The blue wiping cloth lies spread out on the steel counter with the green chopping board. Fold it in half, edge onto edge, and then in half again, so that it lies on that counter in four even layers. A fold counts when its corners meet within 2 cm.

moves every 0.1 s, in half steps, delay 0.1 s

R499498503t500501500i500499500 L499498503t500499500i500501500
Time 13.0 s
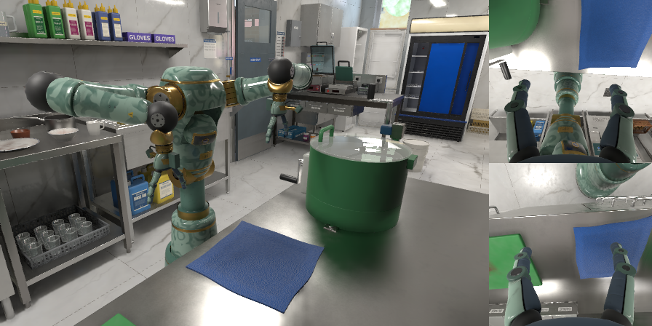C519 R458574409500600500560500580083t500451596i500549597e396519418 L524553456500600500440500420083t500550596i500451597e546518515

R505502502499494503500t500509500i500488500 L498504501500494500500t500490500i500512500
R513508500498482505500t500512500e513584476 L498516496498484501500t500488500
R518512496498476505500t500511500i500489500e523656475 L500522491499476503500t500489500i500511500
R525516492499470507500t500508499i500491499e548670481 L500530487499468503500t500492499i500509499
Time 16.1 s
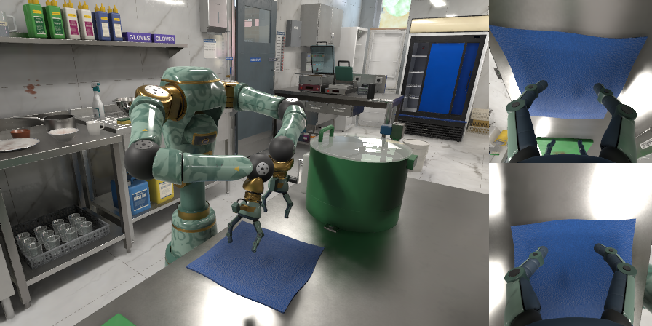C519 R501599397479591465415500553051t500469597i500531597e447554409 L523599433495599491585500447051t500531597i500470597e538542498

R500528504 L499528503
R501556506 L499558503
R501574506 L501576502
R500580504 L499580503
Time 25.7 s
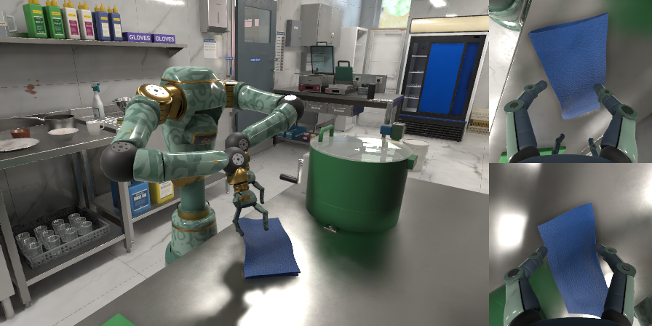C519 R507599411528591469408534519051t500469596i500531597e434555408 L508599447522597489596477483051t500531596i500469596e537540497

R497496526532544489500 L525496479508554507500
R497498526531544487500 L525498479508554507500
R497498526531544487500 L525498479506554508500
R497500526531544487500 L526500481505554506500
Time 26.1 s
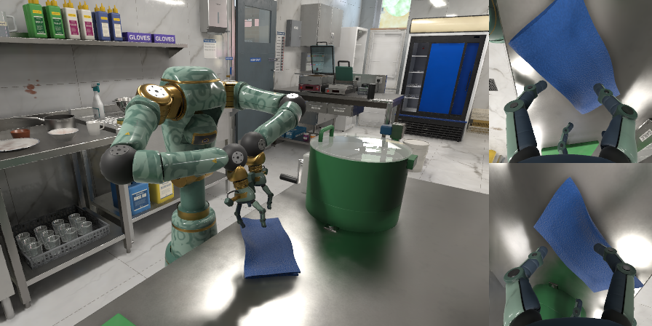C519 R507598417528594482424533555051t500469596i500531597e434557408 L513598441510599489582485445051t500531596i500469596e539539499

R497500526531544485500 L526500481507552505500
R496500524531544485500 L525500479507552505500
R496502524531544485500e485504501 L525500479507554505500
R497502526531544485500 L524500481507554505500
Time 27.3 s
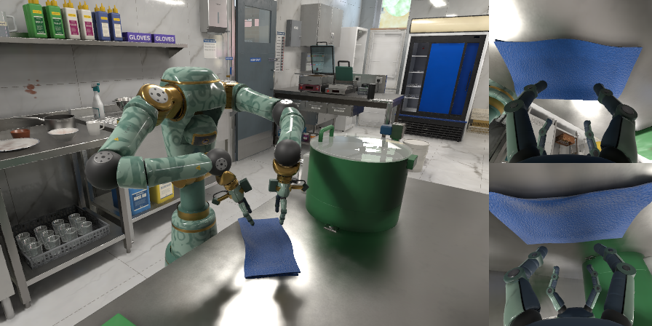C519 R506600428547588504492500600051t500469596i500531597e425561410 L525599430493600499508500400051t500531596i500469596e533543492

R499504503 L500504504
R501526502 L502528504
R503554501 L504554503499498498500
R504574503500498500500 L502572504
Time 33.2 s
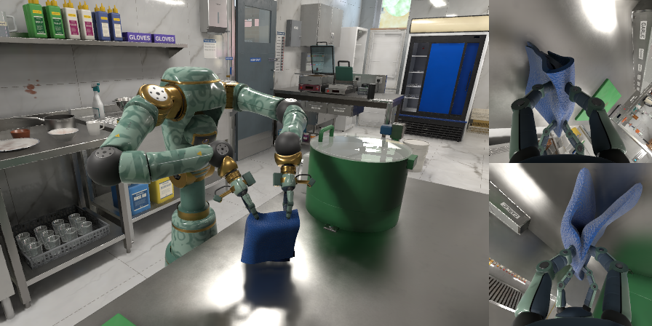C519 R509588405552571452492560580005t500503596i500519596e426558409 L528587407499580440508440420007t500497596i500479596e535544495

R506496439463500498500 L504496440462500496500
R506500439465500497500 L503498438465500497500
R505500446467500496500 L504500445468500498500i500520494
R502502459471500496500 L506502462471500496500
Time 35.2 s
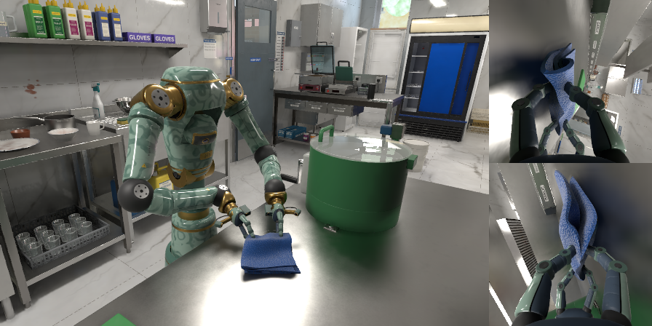C519 R507612425554528421497595531004t500503596i500518596e433583425 L526611427502531405503405469006t500497596i500480596e521591530

hold
R499498503
hold
hold
L498498501
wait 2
R499498503 L499498503
R499498503502500499500t500505496i500486496 L499498503502500499500t500495495i500515496
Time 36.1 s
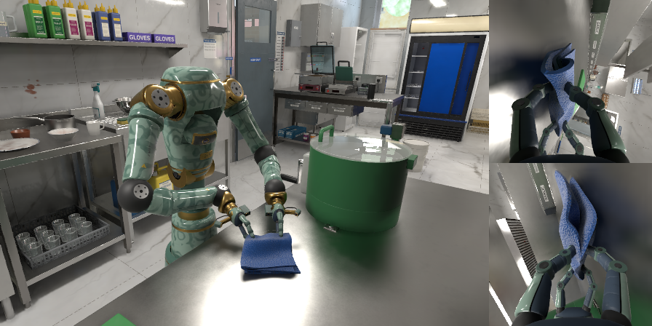C519 R507612425554528421497595531004t500503596i500518596e433583425 L526611426502531405503405469006t500497596i500480596e521591530

R500496504t500486501i500499500 L498496505t500514501i500503500e496502500
R498494505503500501500t500471501i500510501 L498494505503500501500t500529501i500492501e494504501
R498488514512500501500t500468500i500514501 L498490514510500502500t500532500i500488501e501502506
R497480521521500501500t500476499 L497480521521500501500t500524498e509496509
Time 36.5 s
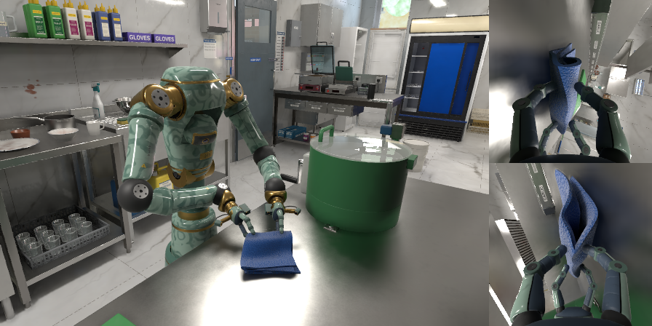C519 R507611426554530422497594534026t500484598i500521597e433583425 L526611427502533406504406467027t500516598i500478597e520592530

R497468521535500503500t500490499 L495468522537500502500t500511499
R497458517549500505500 L497456517549500505500t500502500i500498500e540466476
R499452507554500505500i500501500 L499452507555500507500e548452452
R499452494555500507500 L503454496552500506500t500499500
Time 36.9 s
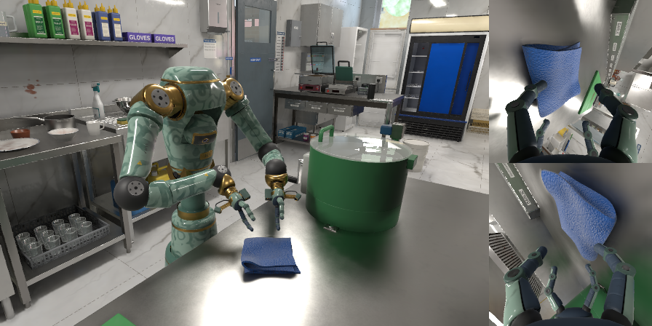C519 R507604429553553434495580560052t500469596i500531597e432581423 L526604431501559419506420441052t500532596i500469597e525589529

R496458478555500509500 L507458488545502505500
R492462461555500509500 L514464480535504507500
R489468445554502511500 L523472473522506509500
R487472433554504516500 L529476468511506508500
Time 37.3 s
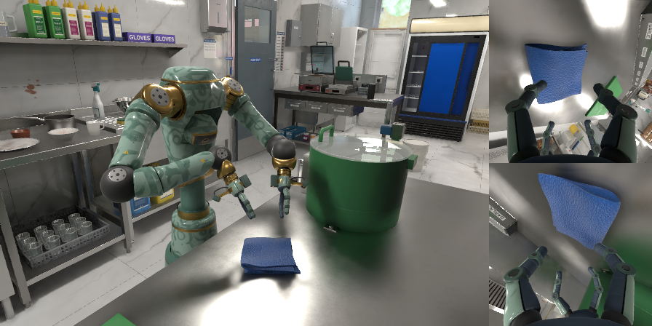C519 R506596423549578461491549587052t500469597i500531597e428572416 L529596427496580441508441420051t500531596i500469597e532578516

R486476422554504518500 L535480463502506508500
R486478418551504517500 L539484461498506510500
R488482430545502514500 L533488468497506508500
R489488450534502510500 L525490479496506506500
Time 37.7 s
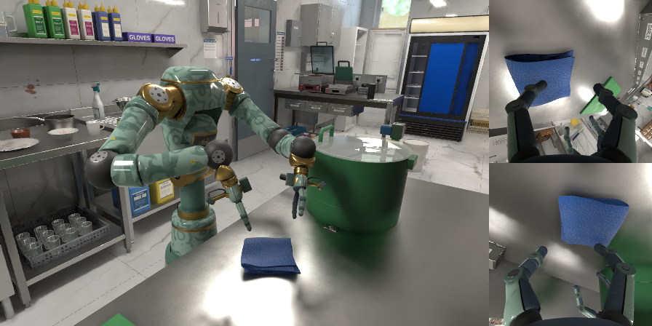C519 R503591406537593492490512599052t500469597i500531597e424561411 L536593419487581443508444418051t500531596i500469597e532570506

R493492477518500505500 L513494491
R498496496505500502500 L503498501498500501500
L499498503
hold
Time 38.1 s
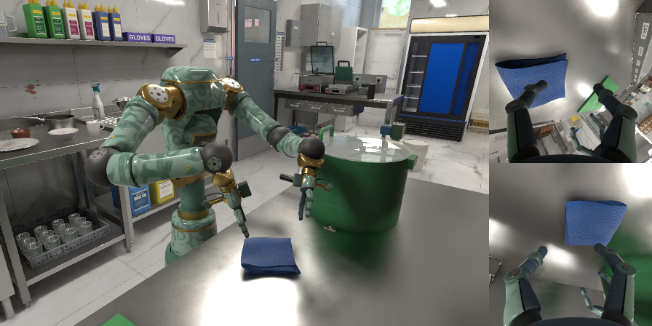C519 R502590401534594504490500600052t500469597i500531597e425559410 L539592416485580442508442419051t500531596i500469597e532567503

hold
hold
hold
hold
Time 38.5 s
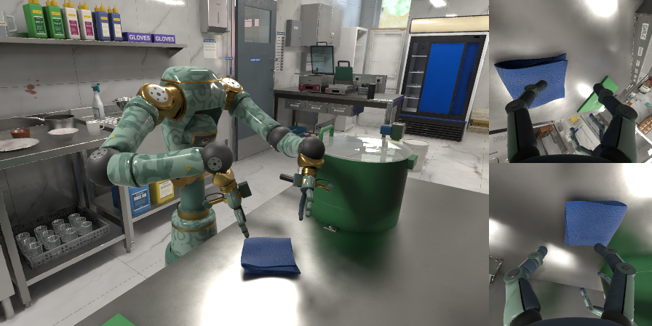C519 R502590401534594503490500600052t500469597i500531597e425559410 L539592416485580442508442419051t500531596i500469597e532567503

hold
hold
hold
hold
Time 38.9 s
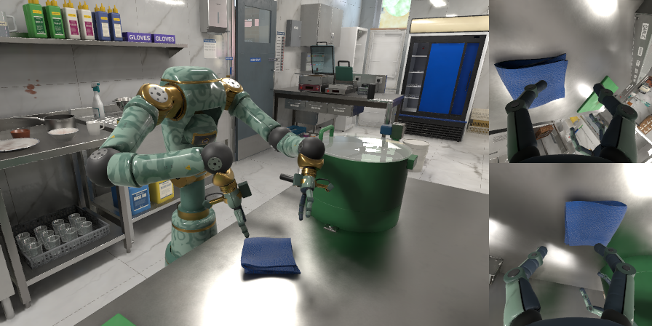C519 R502591401534594503490500600052t500469597i500531597e425559410 L539592416485580442508442419051t500531596i500469597e532567503

done
